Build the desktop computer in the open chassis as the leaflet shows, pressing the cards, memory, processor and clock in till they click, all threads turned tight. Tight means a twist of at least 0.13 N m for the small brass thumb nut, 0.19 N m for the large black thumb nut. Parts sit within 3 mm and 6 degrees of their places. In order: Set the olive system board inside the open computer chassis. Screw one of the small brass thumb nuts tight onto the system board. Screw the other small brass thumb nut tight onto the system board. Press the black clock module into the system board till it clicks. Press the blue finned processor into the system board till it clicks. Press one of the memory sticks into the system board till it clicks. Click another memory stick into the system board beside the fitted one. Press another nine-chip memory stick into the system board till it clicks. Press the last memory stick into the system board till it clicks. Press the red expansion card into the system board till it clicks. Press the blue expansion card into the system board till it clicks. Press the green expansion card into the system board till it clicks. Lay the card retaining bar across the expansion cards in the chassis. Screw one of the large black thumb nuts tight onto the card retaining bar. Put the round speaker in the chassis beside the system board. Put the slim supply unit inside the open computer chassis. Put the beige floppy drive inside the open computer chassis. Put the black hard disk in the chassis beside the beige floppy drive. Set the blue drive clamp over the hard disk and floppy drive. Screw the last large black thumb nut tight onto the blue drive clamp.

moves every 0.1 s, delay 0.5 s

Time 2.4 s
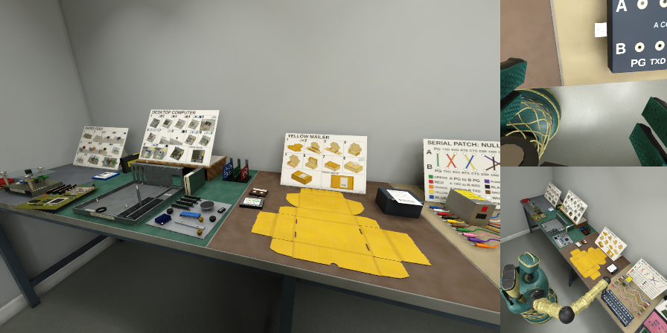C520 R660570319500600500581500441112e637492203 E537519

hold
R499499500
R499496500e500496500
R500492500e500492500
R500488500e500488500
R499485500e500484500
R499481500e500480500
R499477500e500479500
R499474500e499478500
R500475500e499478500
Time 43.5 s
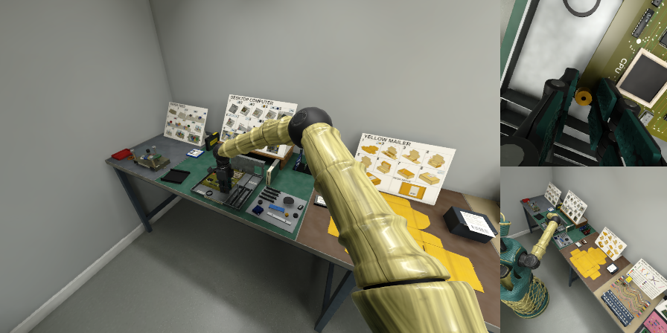C536 R464671435501600500516500599024e539551365 E490535

R500500500500448500500
R499500499500448500500e509511501
R499500499500447500500
R500500500500447500500e508511501
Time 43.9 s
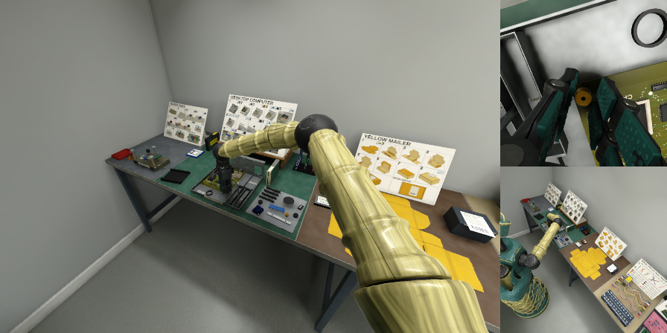C536 R464670435501600500439500579024e545556367 E490535

R500500499500449501476e514520502
R500500500500466501500e514519501
R501500500500487500500
hold
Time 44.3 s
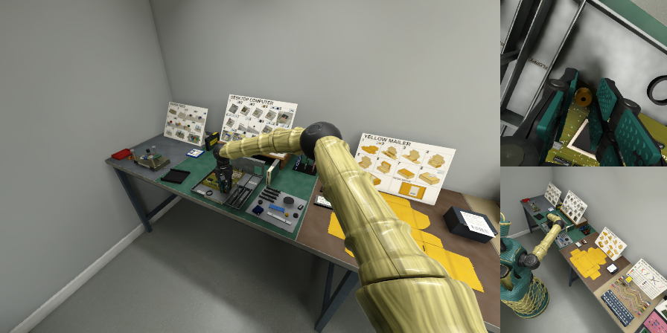C536 R464670435500600500401500513024e550562368 E490535

hold
R500499500500500500500
hold
hold
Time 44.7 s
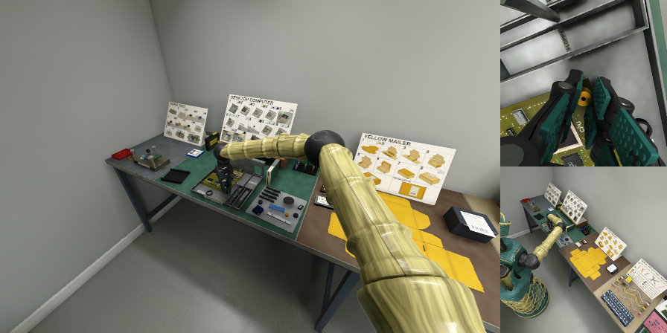C536 R464671435499600500411499454014e554569368 E490535

R500500499500522500500e489479498
R500499499500544500500
R500499500500552499500
R500499500500553499500
R500499500500553500500e492488498
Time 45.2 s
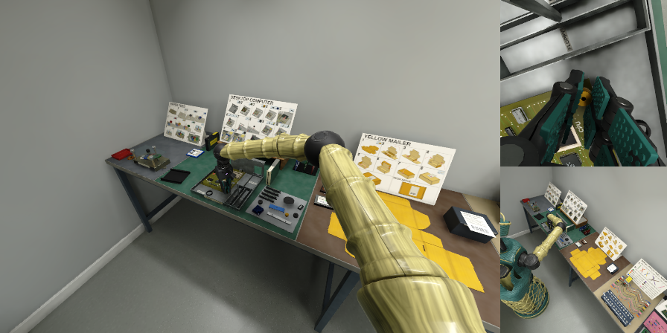C536 R464671435500600500411500453013e554570369 E490535

R500499500500552499500
R500499500500552499500
R500499500500553499500e489490498
R500499500500553499500
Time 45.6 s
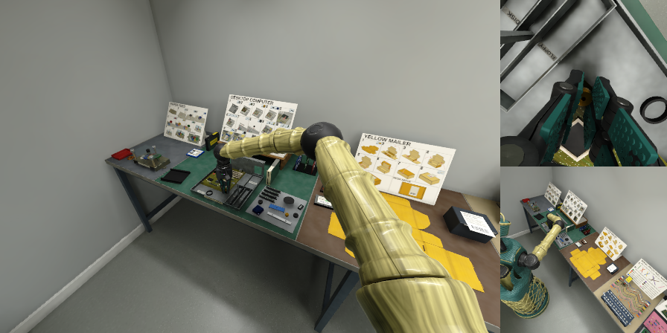C536 R464670435500600500400500503013e550562368 E490535

R500499500499553499500
R500499499499554499500e487490497
R500499499500555499500
R500499499499555499500
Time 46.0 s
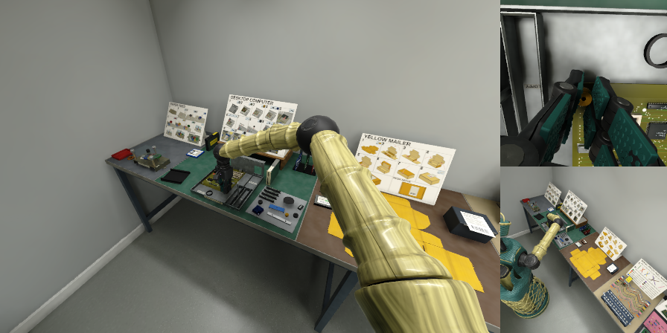C536 R464671435500600500432500573013e545557367 E490535

R500499499499555500500
R500499499499555500500e485490496
R500499499499556499500
R500499499499556500500
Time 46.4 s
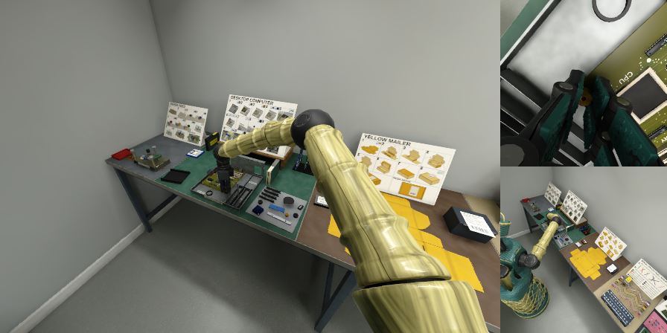C536 R464671435500600500506500600013e541552366 E490535

R500499499499557500500e482491495
R500499499499558500500
R500499499499558500500
R500499499499557500500e479492493
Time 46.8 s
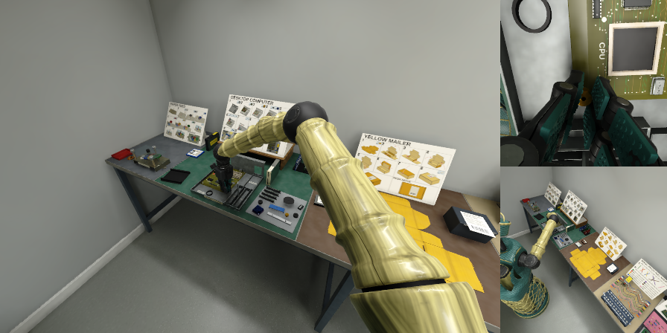C536 R464671435500600500578500562013e534547363 E490535

R499500499499557500500
R500500499499557500500e479494492
R500500499499557500500
R500500499499555500500
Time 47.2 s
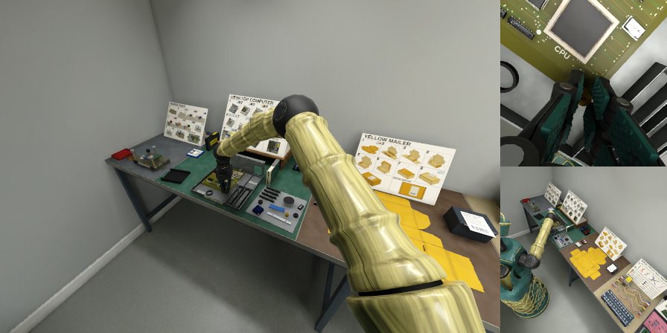C536 R464671435500600500598500481013e526541360 E490535

R500499499499536500500
R499499499499513500500
hold
hold
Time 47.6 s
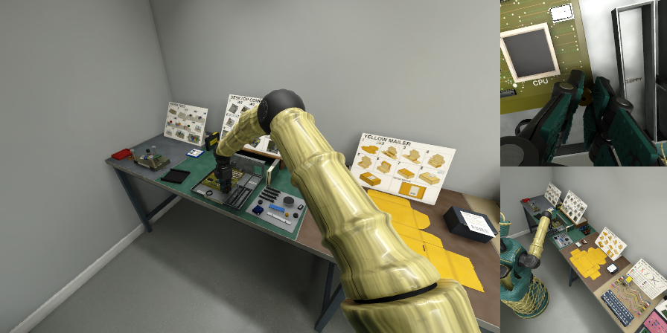C536 R464670435500600500549500413013e516538356 E490535

R500499499499500500511
hold
hold
R500500500
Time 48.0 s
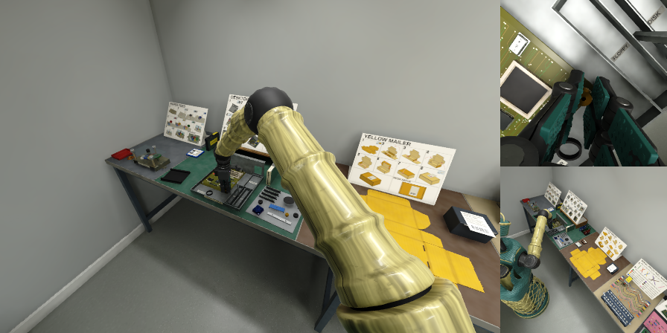C536 R464670435499600500497500400013e509536353 E490535

R500501500500489500500
R500500500500466500500e518504508
R500499500500449500500
R501499501500443501500
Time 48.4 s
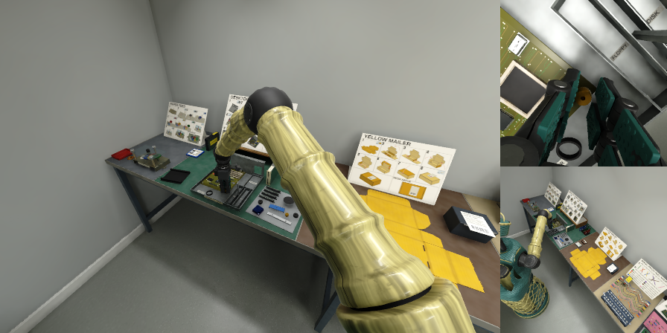C536 R464670435500600500497500400024e509536353 E490535

R500500500500443501500
R499500500500443500500e525510509
R500500499500442500500
R501500500500443500500
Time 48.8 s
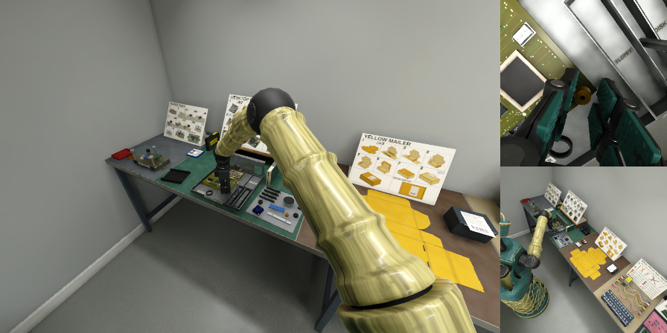C536 R464671435500600499520499402024e513537355 E490535

R500500500500443501500
R499500499500442500500e521512507
R500499500500443500500
R501500500500445500500
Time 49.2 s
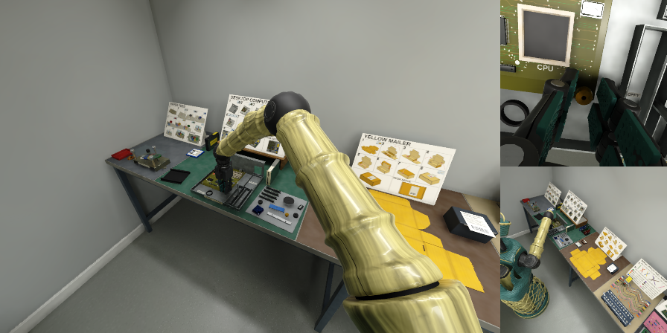C536 R464670435500600499588499452024e523541359 E490535

R500500500500445501500
R499499500500445501500e518513505
R499500500500446500500
R501501500500446500500
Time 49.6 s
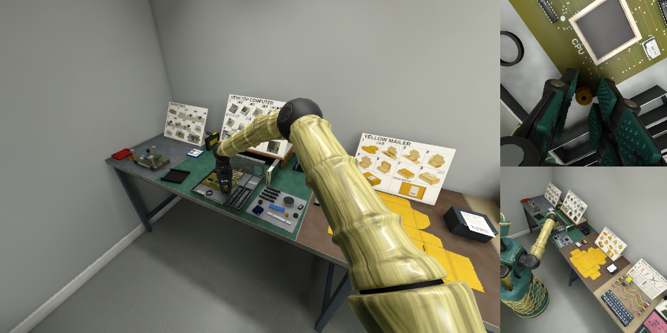C536 R464670435501600499593500536024e532545363 E490535

R500500500500445500500e514512503
R499500499500446500500
R500500499500448501500e515513503
R500499500500448501500e515516504
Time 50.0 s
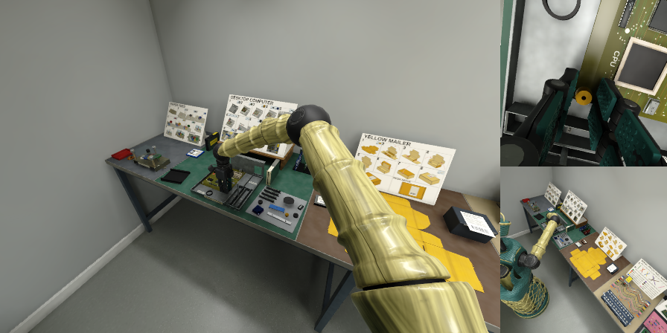C536 R464670435500600500535500594024e539550365 E490535

R501500500500448500500e513516503
R499500500500448500500
R499500499500448500500e508512502
R499499500500447501500
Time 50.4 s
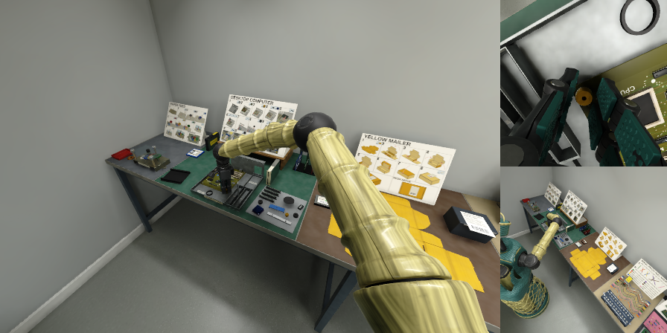C536 R464671435501600500456501590024e544556366 E490535

R500500499500447501500e512517502
R500501499500456500476e513520501
R501501500500477500500
R500500500500493500500
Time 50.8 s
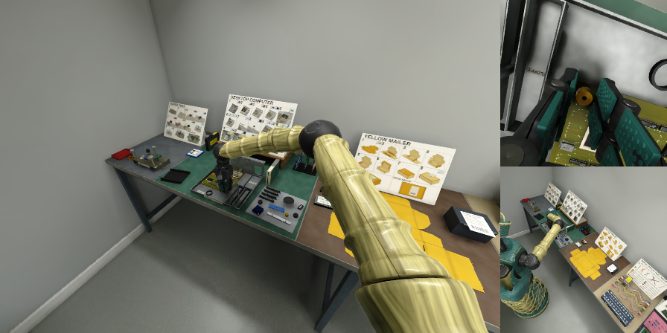C536 R464670435500600500405500532024e549561368 E490535

R500499500
hold
hold
hold
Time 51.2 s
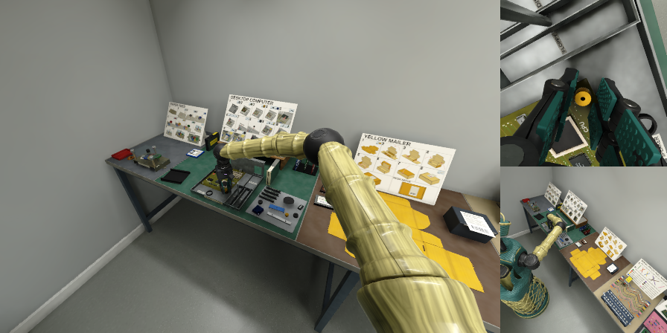C536 R464670435500600500409500459023e554568369 E490535

hold
hold
R500499499500522500500e489479498
R500499499500544500500
